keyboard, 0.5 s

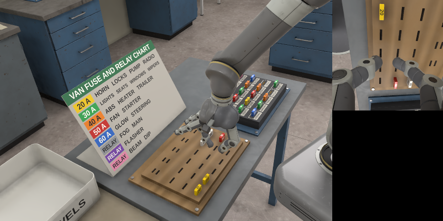R 93 710 788, -8 99 7, -82 -11 57, 18, tips 0 -22 176, 30 125 157, 0 19 178, -30 125 157. Camera 799, -5 58 81, 100 9 0

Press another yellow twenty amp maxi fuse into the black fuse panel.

> a35 f40 s66
